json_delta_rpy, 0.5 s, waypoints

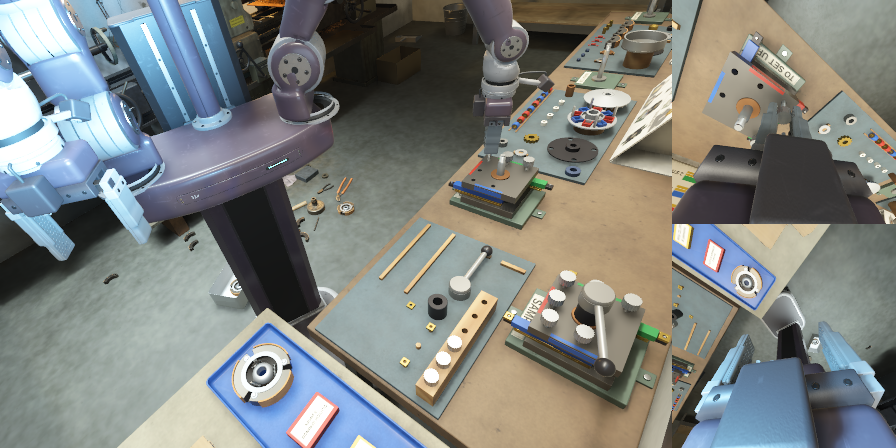R 329 -207 330, 0 0 -100, -34 -94 0, 94. L 246 533 117, -1 -1 -100, -75 66 0, 21. Base. Camera 790 -48 613, -71 23 -67, 45 88 -16

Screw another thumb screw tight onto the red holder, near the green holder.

{"right": {"position": {"x": 0.4, "y": -0.6, "z": -0.2}, "rotation": {"roll": 0.0, "pitch": 0.1, "yaw": 0.4}}, "left": {"position": {"x": 0.2, "y": -0.3, "z": -5.9}, "grip": 0.00}, "base": {"forward": -0.3, "left": 0.0, "turn_left": 0.0}}
